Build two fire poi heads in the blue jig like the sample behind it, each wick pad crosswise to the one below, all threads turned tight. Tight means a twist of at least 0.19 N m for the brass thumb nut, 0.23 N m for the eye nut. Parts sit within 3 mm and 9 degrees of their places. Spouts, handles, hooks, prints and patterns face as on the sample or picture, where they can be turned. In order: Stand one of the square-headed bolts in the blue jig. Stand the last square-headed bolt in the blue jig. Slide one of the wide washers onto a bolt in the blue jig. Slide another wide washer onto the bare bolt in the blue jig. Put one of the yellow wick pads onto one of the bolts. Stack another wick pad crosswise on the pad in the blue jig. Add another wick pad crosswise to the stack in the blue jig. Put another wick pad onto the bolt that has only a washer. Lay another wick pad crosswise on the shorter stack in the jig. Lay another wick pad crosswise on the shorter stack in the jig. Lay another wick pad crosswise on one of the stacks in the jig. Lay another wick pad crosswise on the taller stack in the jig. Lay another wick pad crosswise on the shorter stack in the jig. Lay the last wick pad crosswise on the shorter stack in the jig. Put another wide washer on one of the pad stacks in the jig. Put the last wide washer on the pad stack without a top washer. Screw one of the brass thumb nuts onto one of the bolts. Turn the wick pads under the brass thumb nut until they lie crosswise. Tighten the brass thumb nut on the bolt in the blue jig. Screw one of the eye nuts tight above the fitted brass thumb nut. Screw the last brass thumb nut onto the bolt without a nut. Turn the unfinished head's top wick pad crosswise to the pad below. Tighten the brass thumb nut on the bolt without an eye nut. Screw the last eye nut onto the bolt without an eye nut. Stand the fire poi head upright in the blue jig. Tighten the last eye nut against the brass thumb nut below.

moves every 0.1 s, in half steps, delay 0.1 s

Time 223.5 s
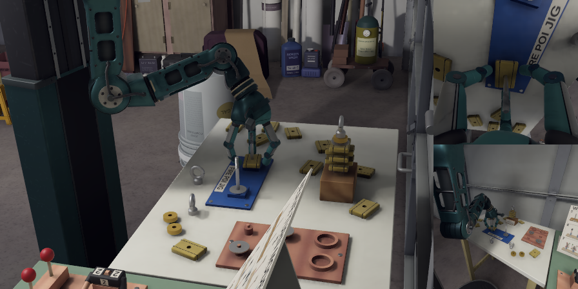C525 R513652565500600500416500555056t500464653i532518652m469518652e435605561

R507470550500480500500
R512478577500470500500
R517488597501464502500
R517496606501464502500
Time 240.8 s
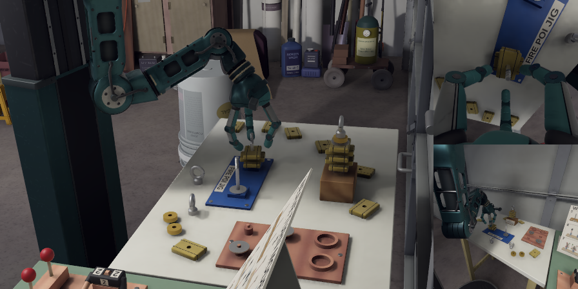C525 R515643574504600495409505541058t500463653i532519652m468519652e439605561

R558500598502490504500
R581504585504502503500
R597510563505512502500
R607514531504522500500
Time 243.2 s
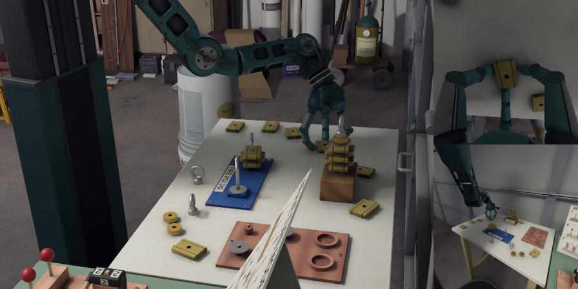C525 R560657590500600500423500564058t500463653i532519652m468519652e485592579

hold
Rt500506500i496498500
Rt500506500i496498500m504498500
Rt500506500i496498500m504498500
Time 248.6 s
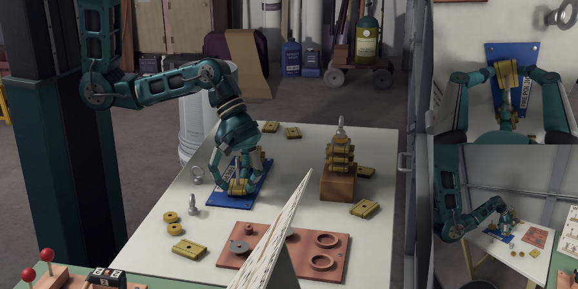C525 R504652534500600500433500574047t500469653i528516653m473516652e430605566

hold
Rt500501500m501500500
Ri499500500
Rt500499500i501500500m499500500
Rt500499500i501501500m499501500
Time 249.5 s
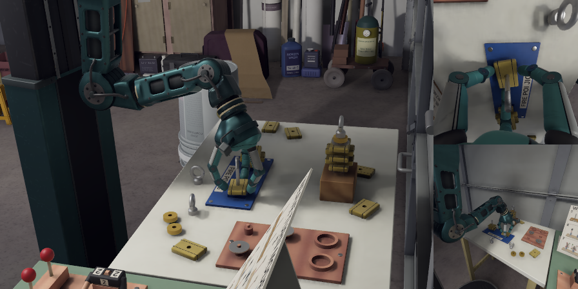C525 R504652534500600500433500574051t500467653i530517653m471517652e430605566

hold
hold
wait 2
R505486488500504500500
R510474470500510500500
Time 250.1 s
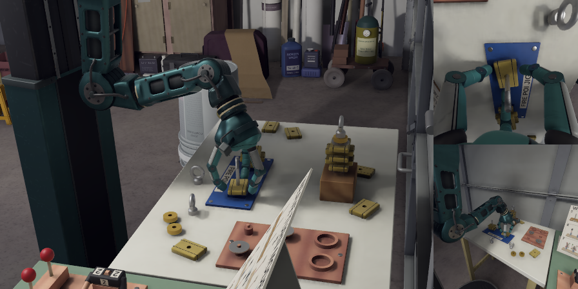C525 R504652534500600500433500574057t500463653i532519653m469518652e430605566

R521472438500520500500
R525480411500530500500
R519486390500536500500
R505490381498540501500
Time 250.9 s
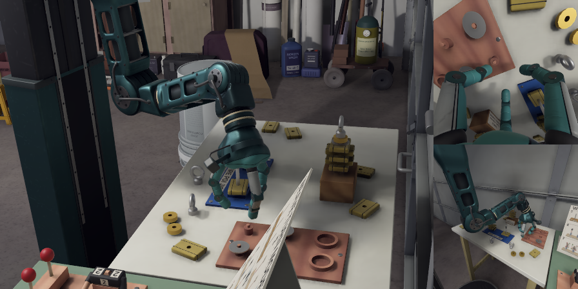C525 R505646498500600501471499596057t500463653i532519653m469518652e450605555

R401510440498544501500
R402514455498540501500
R419516473498530501500
R444516486499520503500
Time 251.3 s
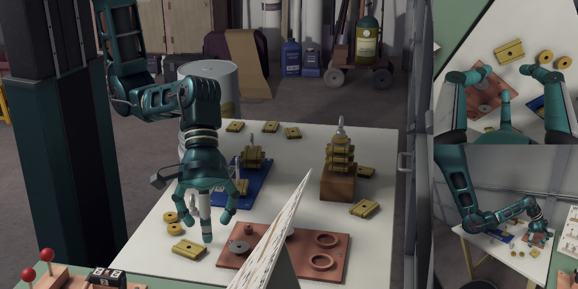C525 R485648484500600500502500600057t500463653i532519653m469518652e448605554

R472510494499510503500
hold
R500502500500500500500
hold
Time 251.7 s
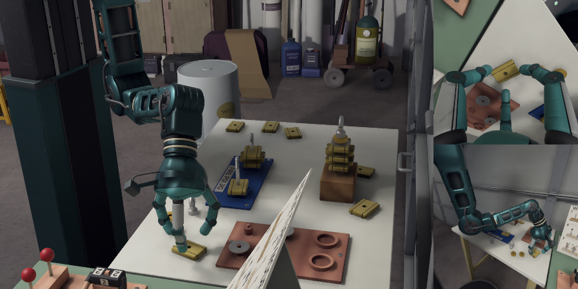C525 R477650482500600500511500599057t500463653i532519653m469518652e446605555

hold
R500512504
R499524507500498500500
R499528507
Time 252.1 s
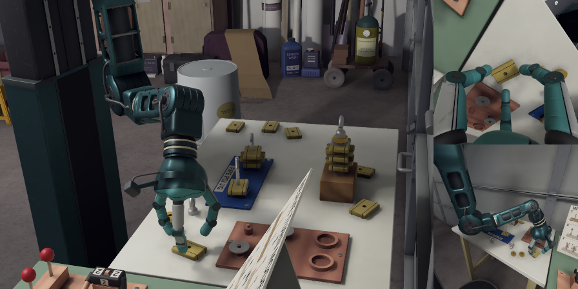C525 R477652482500600500511500599057t500463653i532519653m469518652e446605556

R499524503
R500516500
R502512499
hold
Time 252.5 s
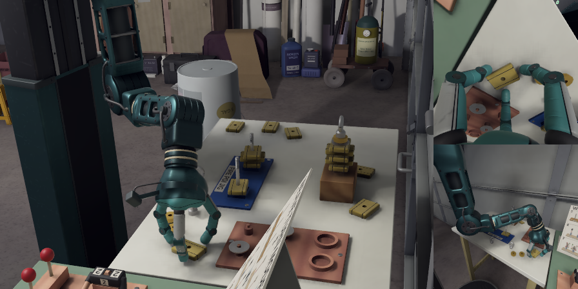C525 R477656483500600500510500599057t500463653i532519653m469518652e445605556

R500502500
Ri499499499
hold
Rt500504500i497498500m502499501
Rt500506499i496498500m504498500
R500500500
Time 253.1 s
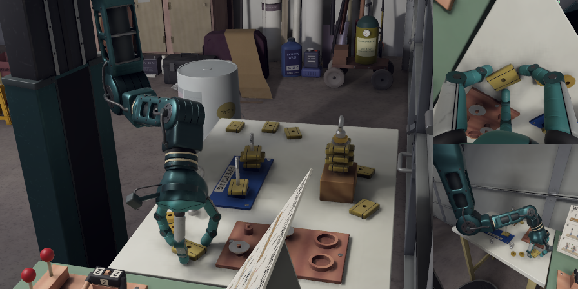C525 R477657483500600500510500599052t500466653i530517652m470518653e445605556

Rt500505500i496498500m505497500
Rt500504500i496498500m504498500
Rt500499500i499500500m500500501
Rt500500499m502499499
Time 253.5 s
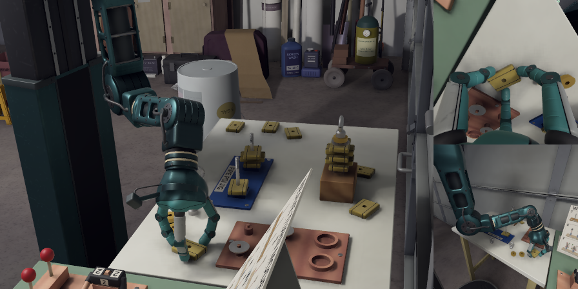C525 R477657483500600500510500599046t500470653i527516653m472516653e445605556

hold
Rt500501500
Ri499499499
Rm501500500
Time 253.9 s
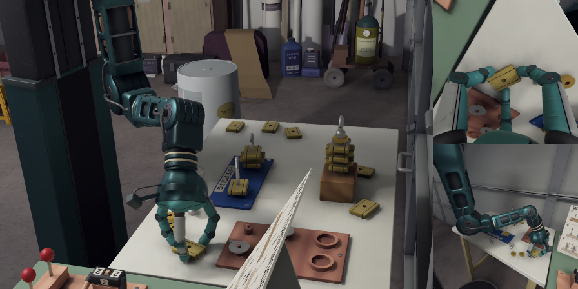C525 R477657483500600500510500599047t500469652i528516652m473516652e445605556

R501496502i499499500
R504482509500498500500
R511464521500496500500
R522450545500492500500
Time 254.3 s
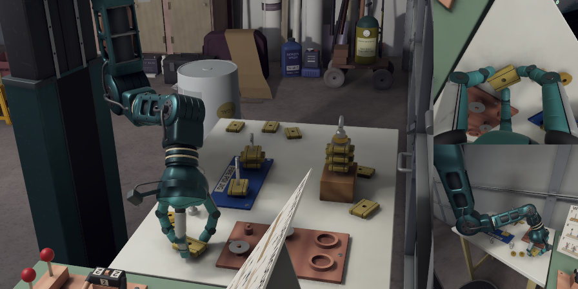C525 R478654484500600500509500600047t500469652i527516652m472516653e445605557

R531442567500488500500
R538440581500484500500
R543442586500480500500
R545446589502476499500
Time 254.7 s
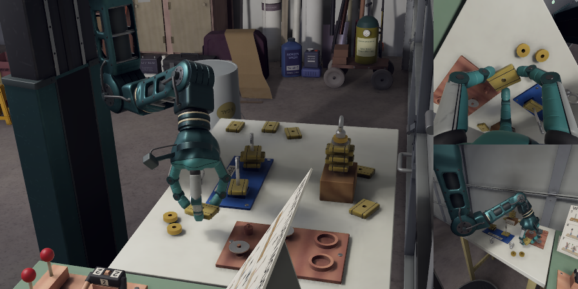C525 R485642498500600499500501600047t500469652i527516652m472516653e442605561

R546452591502474499500
R546456591502474499500
R547460593503472501500
R542472589503470501500
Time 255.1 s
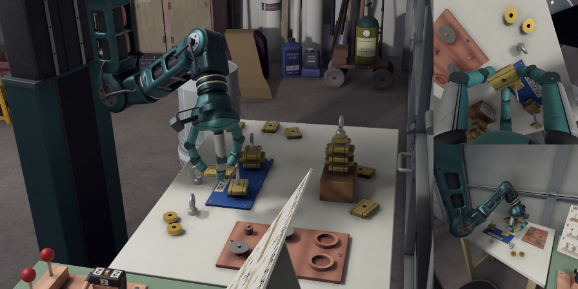C525 R494632517500600499481501598047t500469652i527516652m472516653e440605563

R540486580502472499500
R529504557502480499500
R517518534503488501500
R507516514
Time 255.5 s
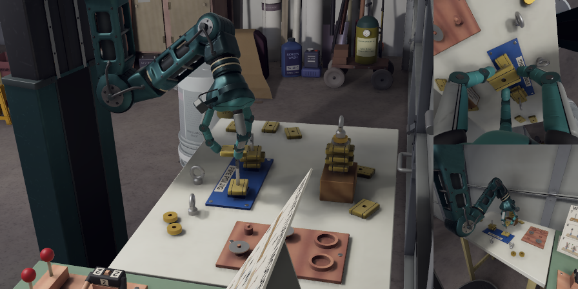C525 R501630532500600499464501593047t500469652i527516652m472516653e440605563

R503508505502498499500
hold
hold
R501500497
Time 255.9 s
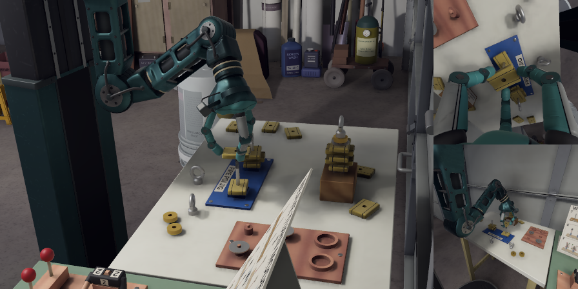C525 R502632533500600500463500593047t500469652i527516652m472516653e439605563

R501502497
R501504497
R500508500
R500510500
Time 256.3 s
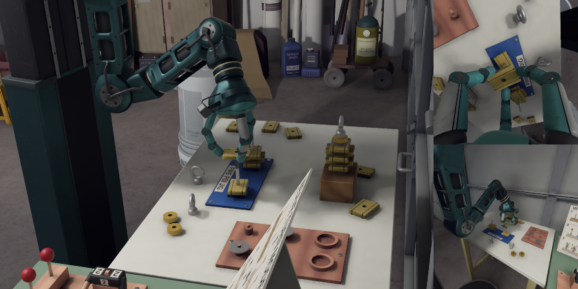C525 R502632533500600500463500593047t500469652i527516652m472516653e439605563

R500508500
R500504500
R500502500
hold
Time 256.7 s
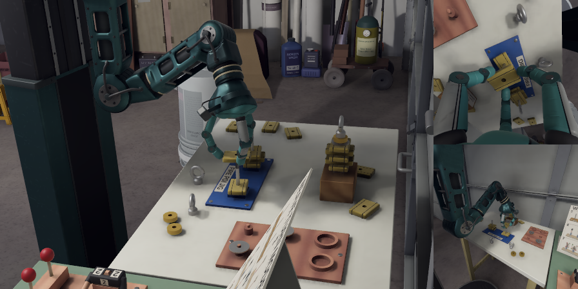C525 R502634533500600500463500593047t500469652i527516652m472516653e438605563

hold
R500518500
R500536500
R500544500
R500544500
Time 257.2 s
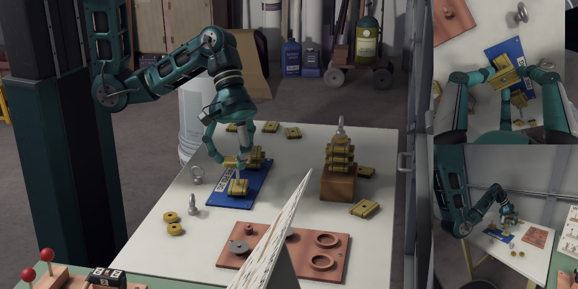C525 R502638533500600500463500593047t500469652i527516652m472516653e437605564

R500544500
R500542500
R500530500
R500516500
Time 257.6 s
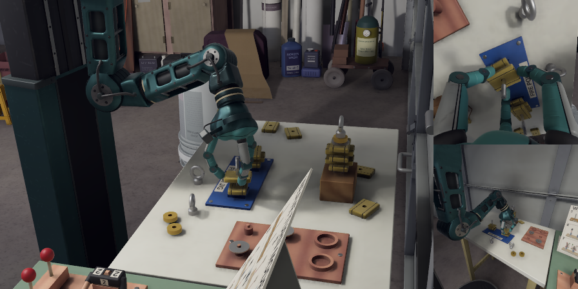C525 R502647533500600500463500593047t500469652i527516652m472516653e434605564

R500506500
hold
R500500500
hold
hold
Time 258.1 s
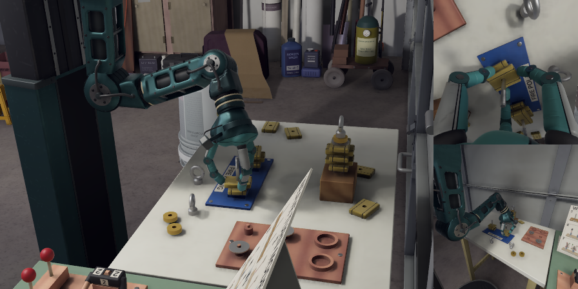C525 R502649533500600500463500593047t500469652i527516652m472516653e433605565

Rm501500500
Rt500499500i501500500m499500500
Rt500498500i501501500m499501500
Rt500497500i502501500m498501500
Rt500497500i503502500m497502500
Rt500497500
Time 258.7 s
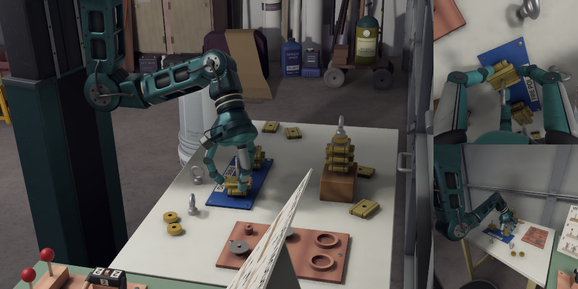C525 R502649533500600500463500593050t500466652i529517653m471517653e433605565

hold
hold
hold
R502476504500498500500t500499500i501501500
R505452511
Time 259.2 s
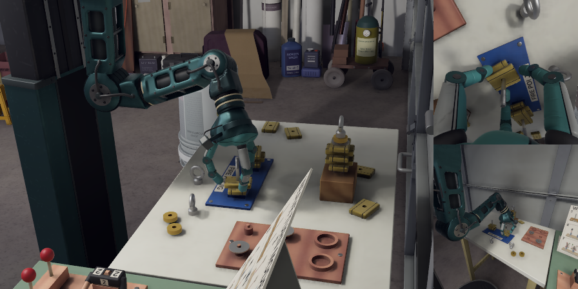C525 R502649533500600500463500593055t500464652i531518653m469518653e433605565

R521436532500494500500
R535432556500488500500
R547440580500486500500
R552458595500484500500
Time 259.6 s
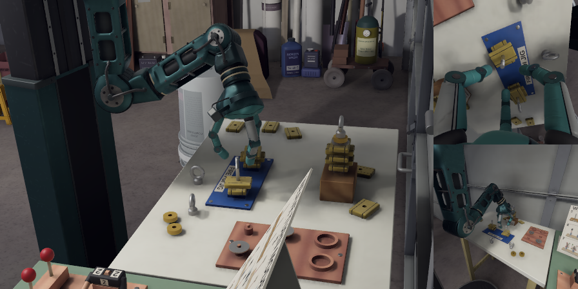C525 R507635541501600499457501590057t500463652i532518653m469518653e438605563

R551474606501486502500
R548484610503486501500
R546492614502488499500
R540500616502490499500
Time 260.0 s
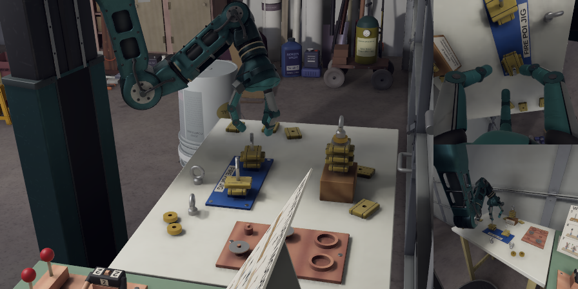C525 R519630567501600499447501585057t500463652i532518653m469518653e454604566

R534506617503492501500
R530512617
R526518619502496499500
R521524617
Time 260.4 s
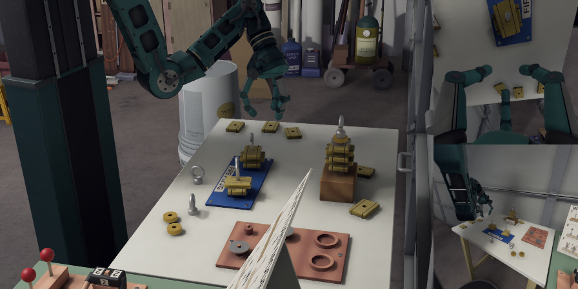C525 R525632589500600500444500583057t500463652i532518653m469518653e462602573

R515532615
R510540614
R505548605
R502554589
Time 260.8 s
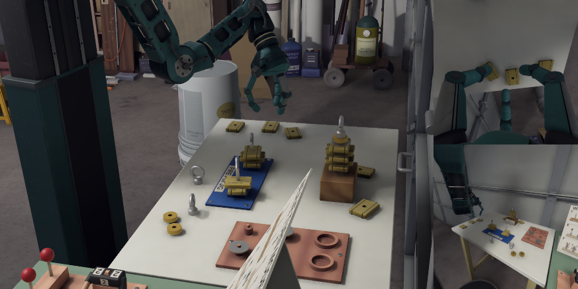C525 R528641616501600499443501582057t500463652i532518653m469518653e470597588

R500554558502502499500
R501546529
R500526509
hold
